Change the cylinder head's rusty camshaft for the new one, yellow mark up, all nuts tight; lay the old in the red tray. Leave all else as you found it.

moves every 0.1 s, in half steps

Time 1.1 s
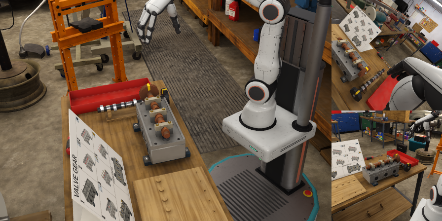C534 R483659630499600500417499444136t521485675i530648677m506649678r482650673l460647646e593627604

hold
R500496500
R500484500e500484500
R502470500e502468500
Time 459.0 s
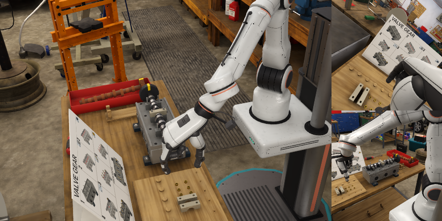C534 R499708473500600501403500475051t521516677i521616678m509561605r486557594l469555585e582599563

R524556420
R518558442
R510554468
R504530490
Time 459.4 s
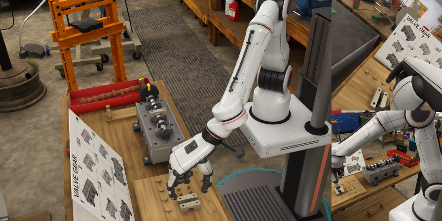C534 R503720459500600501403500475051t521516677i521616678m509561605r486557594l469555585e577603550

R502510500
hold
hold
hold
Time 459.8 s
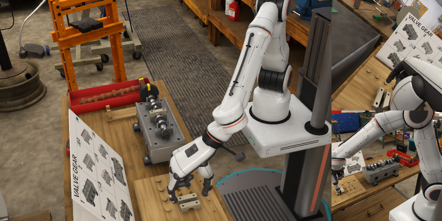C534 R503721458500600500403500475051t521516677i521616678m509561605r486557594l469555585e576604549

hold
R500496504
hold
hold
hold
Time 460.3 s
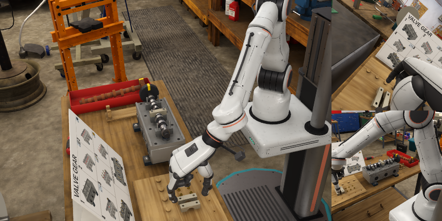C534 R503721459500600500403500475051t521516677i521616678m509561605r486557594l469555585e576603549

R500518502
R500536502500498500500
R500540502
R500530502
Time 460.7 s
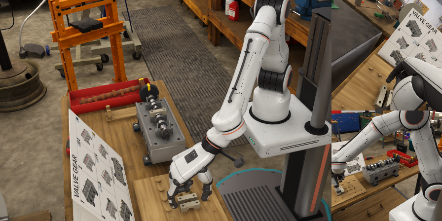C534 R503728459500600500403501474051t521516677i521616678m509561605r486557594l469555585e575605547

R502522504
R502516504
hold
R500500502
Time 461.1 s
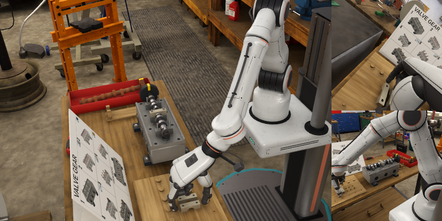C534 R503731459500600500403500474051t521516677i521616678m509561605r486557594l469555585e574606545

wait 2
Rt500505500i500495500
hold
Rt500505500i500495500
Rt500504500i500495500
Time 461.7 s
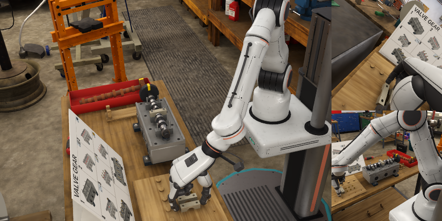C534 R503731459500600500403500474044t521521677i521611678m509561605r486557594l469555585e574606545

Rt500504500i500495500
Rt500504500i500495500
Rt500505500i500495500
Rt500503499l501500499
Rt501509499i501491499m500500496r500501497l501501497
Rt501514498i502486498m500499495r500500496l501501496
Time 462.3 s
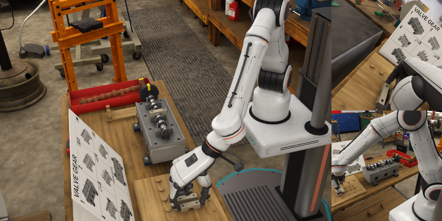C534 R503731459500600500403500474038t521524677i521607678m509561605r486557593l470555584e574606545

R502490502t501515498i502485497r500500496
R502476502t501517498i502483497m500500495r500500496l501501496
R498456510m500500495r500500496
R492438524r500500496l501501497
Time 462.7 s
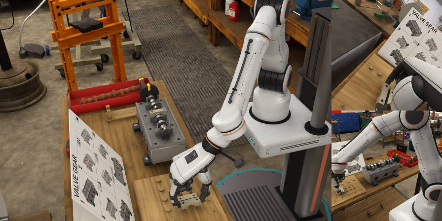C534 R503727459500600500403500474037t521525677i522605678m509561598r486557588l470557579e575604548

R488428546m500500496r500501496l500501497
R482432566m500500496r500501496l500501497
R478434576
R476436580m500501497r499501496l500501497
